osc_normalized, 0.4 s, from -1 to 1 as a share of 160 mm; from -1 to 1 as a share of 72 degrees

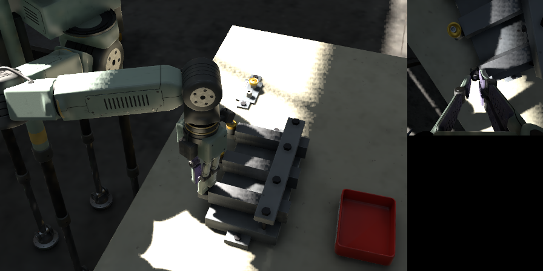R 643 -56 89, 0 0 -100, 100 3 0, 16. Base. Camera 1134 -553 895, -50 51 -70, 72 70 0

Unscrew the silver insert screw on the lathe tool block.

[-0.032, 0.019, -0.003, -0.002, 0.000, -0.713, 0.74, 0.000, 0.000, 0.000]
